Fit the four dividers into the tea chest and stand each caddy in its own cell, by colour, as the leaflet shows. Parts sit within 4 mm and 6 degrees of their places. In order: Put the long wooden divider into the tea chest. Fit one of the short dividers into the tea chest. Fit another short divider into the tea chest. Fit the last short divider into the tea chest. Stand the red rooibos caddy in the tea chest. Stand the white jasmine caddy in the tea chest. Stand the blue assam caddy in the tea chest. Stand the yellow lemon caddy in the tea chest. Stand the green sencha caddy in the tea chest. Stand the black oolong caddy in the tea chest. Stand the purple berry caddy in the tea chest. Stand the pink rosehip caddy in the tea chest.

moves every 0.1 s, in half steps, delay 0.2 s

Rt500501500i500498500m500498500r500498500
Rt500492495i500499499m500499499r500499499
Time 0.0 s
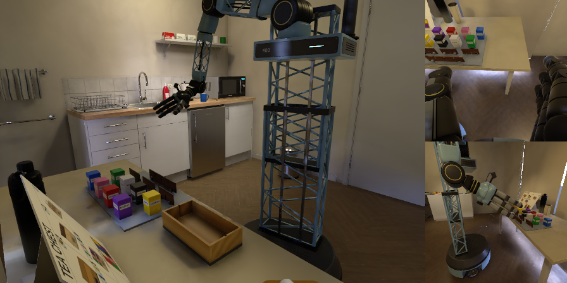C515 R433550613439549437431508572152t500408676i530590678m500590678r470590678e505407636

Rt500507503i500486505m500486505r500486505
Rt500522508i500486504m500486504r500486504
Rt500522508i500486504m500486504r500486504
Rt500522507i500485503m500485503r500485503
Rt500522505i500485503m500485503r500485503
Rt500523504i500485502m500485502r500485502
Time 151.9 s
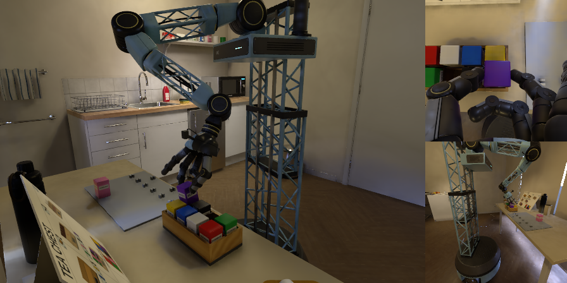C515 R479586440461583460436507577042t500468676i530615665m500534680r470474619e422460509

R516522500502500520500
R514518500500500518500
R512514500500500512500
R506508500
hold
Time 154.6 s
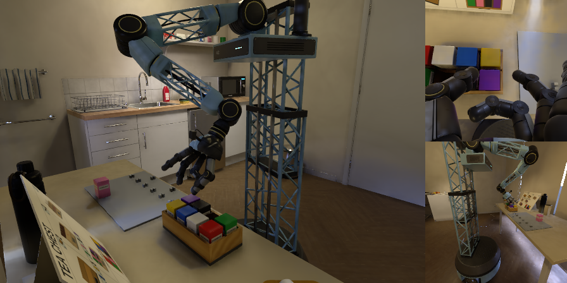C515 R477585442449576461436497577060t500457676i530615665m500540678r470474619e425463502

R404504550
R404506550
R402506550500500498500
R404506550
R402504550498498498500
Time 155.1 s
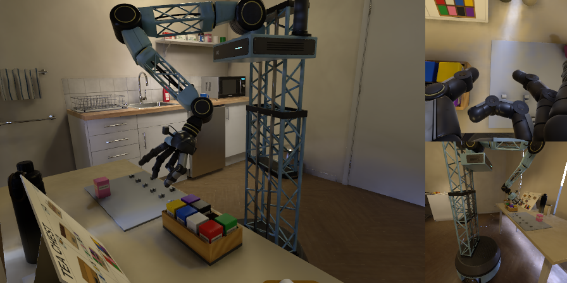C515 R452585454449576459435497576060t500457676i530615665m500540678r470474619e417450522

R404504550
R404504550
R404504550
R404506550
R402506552500498498500
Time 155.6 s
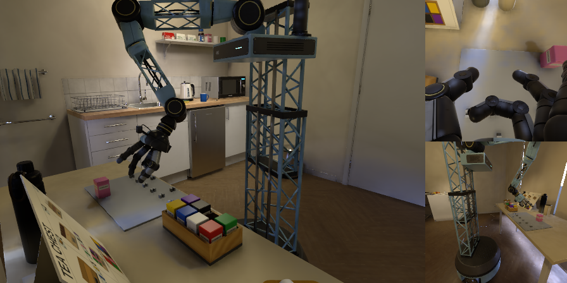C515 R427586467450576458434499575060t500457676i530615665m500540678r470474619e413439542

R404506550498498498500
R406504548
R412504546
R422502540
R438504532
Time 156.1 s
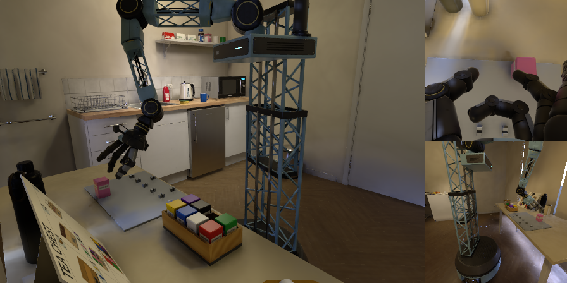C515 R402588480452576457434500575060t500457676i530615665m500540678r470474619e414432558

R458502522
R474502516
R486500506
hold
hold
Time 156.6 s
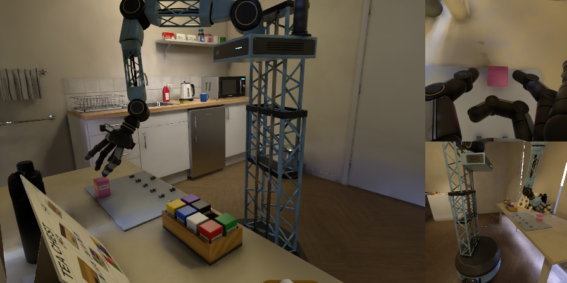C515 R387589487452576457434500575060t500457676i530615665m500540678r470474619e414431566

hold
R502512500500498500500
R502528500
R500542500498500498500
R498544500
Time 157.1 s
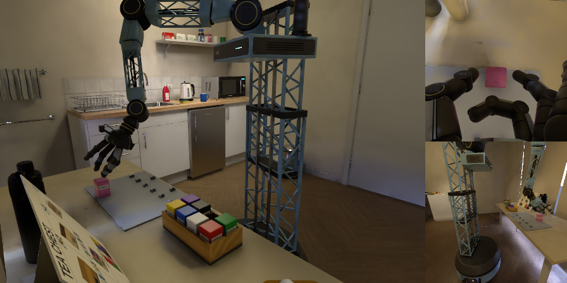C515 R387590487452577457433500574060t500457676i530615665m500540678r470474619e414432566

R500536500
R500526500
R502514500
hold
hold
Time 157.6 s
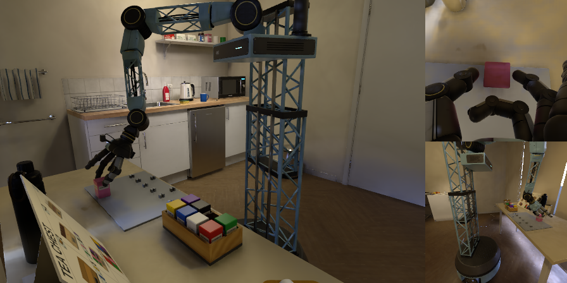C515 R387599487453577456433501574060t500457676i530615665m500540678r470474619e414442567

hold
Rt500510500m500491500
hold
Rm500491500
Rm500493500
Rt500505500m500491500
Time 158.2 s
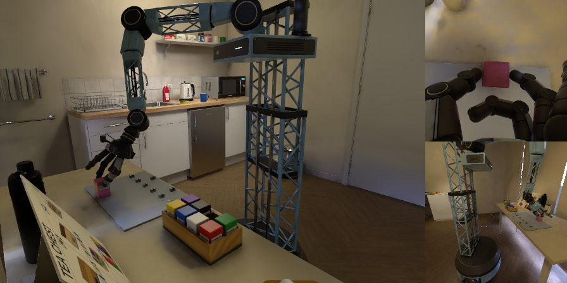C515 R387599487453577456433501574046t500464676i530615665m500533678r470474619e414442567

Rt500508500
Rt500510499m500490499
Rt500512498m500488497
Rt500513497m500487497
Rt500513496
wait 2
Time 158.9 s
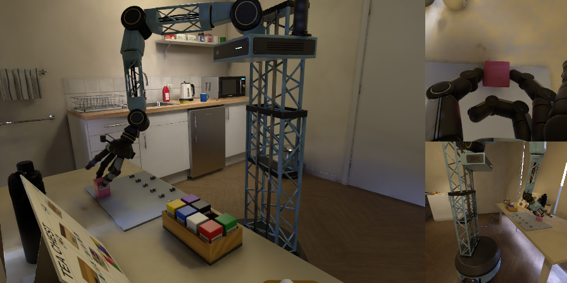C515 R387599487452576457433501574043t500467677i530615665m500533679r470474619e414442567

R500486500
R500466500
R500436498
R508416496
R530408486
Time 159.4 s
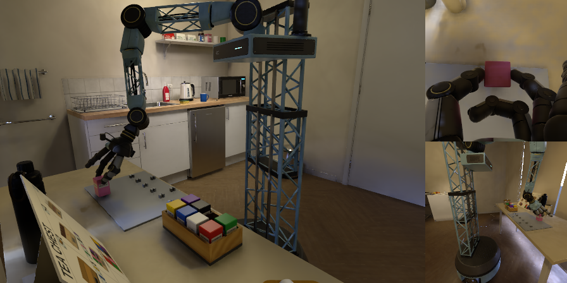C515 R387596487452576457433501575042t500469676i530615665m500534680r470474619e414439567

R556418474
R580444460
R594470454
R602490452
R602498452
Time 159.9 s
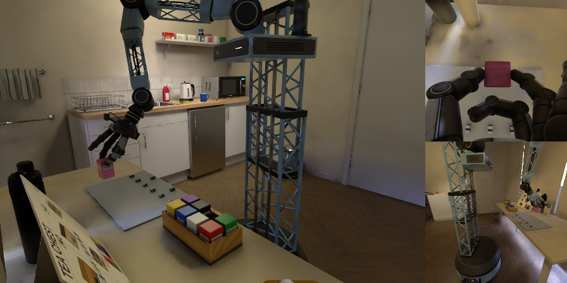C515 R397576483452576457433501575042t500469676i530615665m500535680r470474619e415420563

R604502452
R604500450
R604500450
R602500452
R602502454e504542416
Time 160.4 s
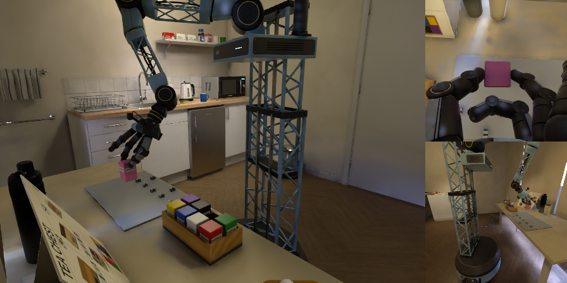C515 R424575470453577456433501575042t500469676i530615665m500535680r470474619e414426548

R602500452e508550416
R602502452502500502500
R602502452
R602500452
R604500452
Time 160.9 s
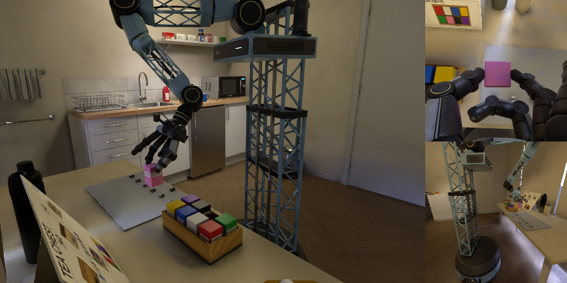C515 R451575458452577457433501575042t500469676i530615665m500535680r470474619e415438528

R604500452
R604500452
R602500452
R602502452
R602502454
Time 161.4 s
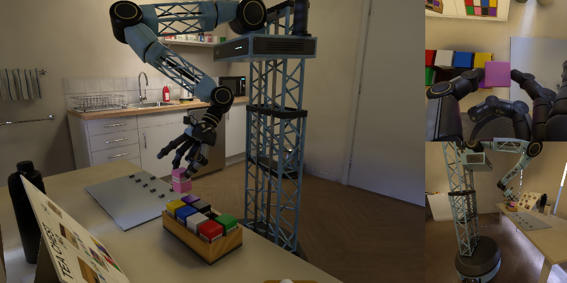C515 R477575446452577457433500575042t500469676i530615665m500535680r470474619e422454505

R600500454
R592502458
R580506464
R558510474
R538512482
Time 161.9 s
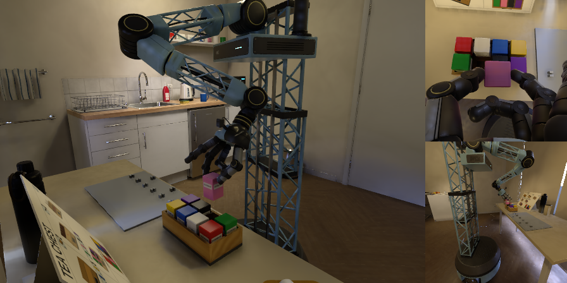C515 R503576434452577457434500575042t500469676i530615665m500535680r470474619e436469484

R520510492
R508506496
hold
R500502500
hold
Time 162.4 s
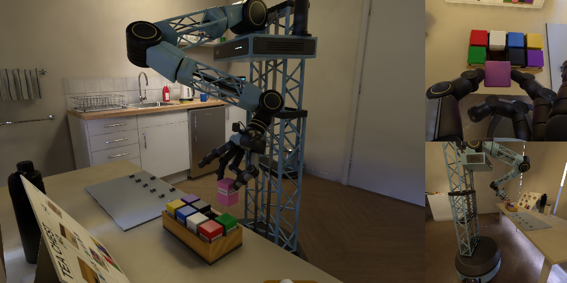C515 R513578429452576457434500575042t500469676i530615665m500535680r470474619e443475477

hold
hold
R492500492500500504500
R482502480502500508500
R470504466504502514500
R464508458504504520500
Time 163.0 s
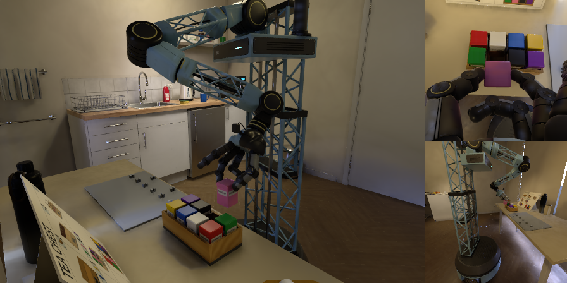C515 R512579428451576457433499575042t500469676i530615665m500535680r470474619e444475476

R466514460502504520500e522506474
R472520468502502516500
R482522482502502510500
R492520492
R500518498
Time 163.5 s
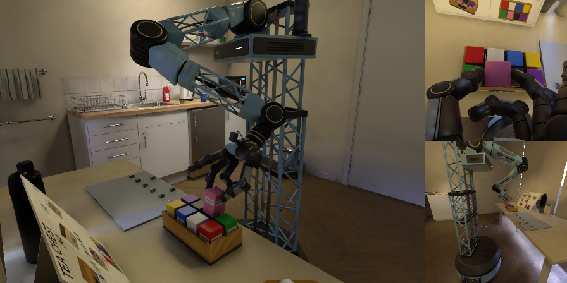C515 R503582419439569461436487576042t500469676i530615665m500535680r470474619e448475470

R500516500
R506512500
R510510498
R504510498500500496500
R494512500498500490500
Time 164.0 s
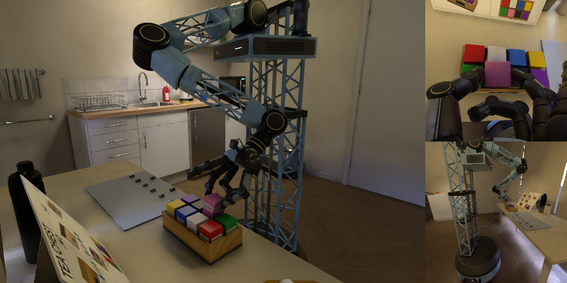C515 R504587418438568461437486576042t500469676i530615665m500535680r470474619e451478469

R484514502498500484500
R482516504498500480500
R486514502498500482500
R490510502500498488500
R496506502500498494500
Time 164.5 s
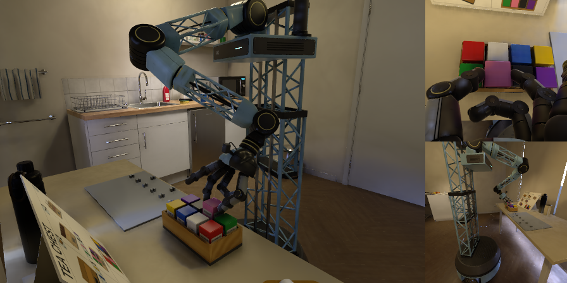C515 R501591418446574460436495577042t500469676i530615665m500535680r470474619e446478474

hold
hold
R500500500
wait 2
Rt500487500m500505500
Rt500485500m500509500
Rt500485499m500510500
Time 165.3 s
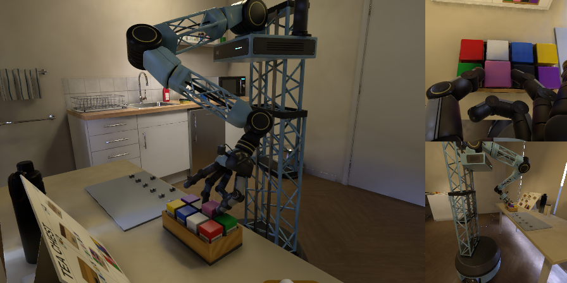C515 R501592418450576460435497576042t500469676i530615665m500535680r470474619e443477478

Rt500490499m500505499
Rt500498500m500500499
Rt500503501m500498499
Rm500498499
hold
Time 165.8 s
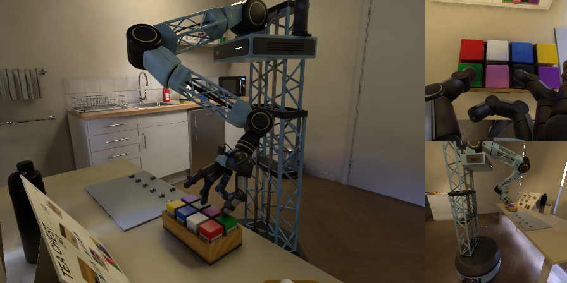C515 R501592418450576460435497576066t500453675i530615665m500542679r470474619e443477478

hold
Rt500501500
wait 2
R500486500
R500468504
R504446514500500498500
R510432526
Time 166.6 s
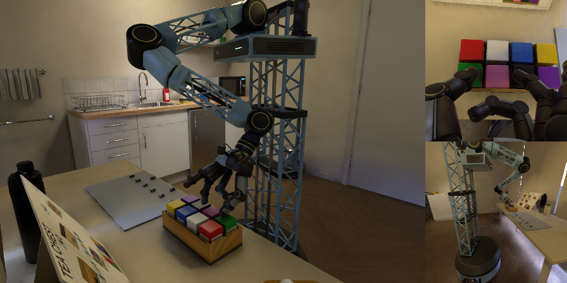C515 R501591418450576460435497576060t500457676i530615665m500540678r470474619e443476478

R516434542500498496500
R522448552502498496500
R520464554
R518476544500500498500e494504512
R512488530
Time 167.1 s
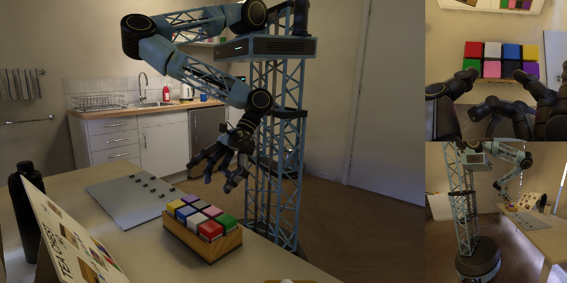C515 R504576426452578459434499575060t500457676i530615665m500540678r470474619e438468481

R508494518
R504498508
R502498504
hold
hold
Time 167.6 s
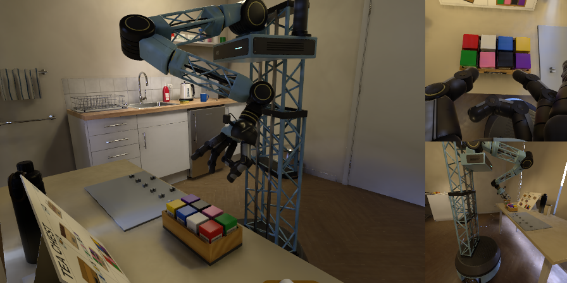C515 R507573434453578459434500575060t500457676i530615665m500540678r470474619e437469482

hold
hold
hold
hold
hold
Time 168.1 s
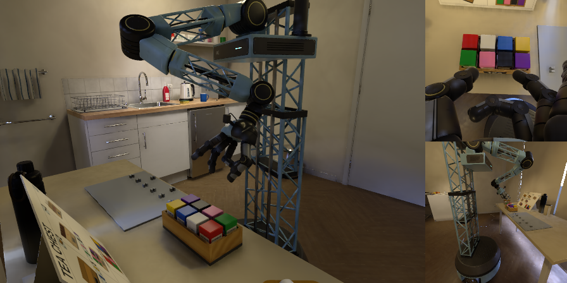C515 R507573434453578459434499575060t500457676i530615665m500540678r470474619e437468483

hold
hold
hold
hold
hold
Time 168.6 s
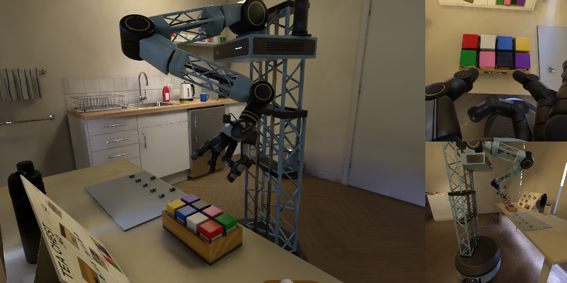C515 R507573434453578459434499575060t500457676i530615665m500540678r470474619e437469483

done
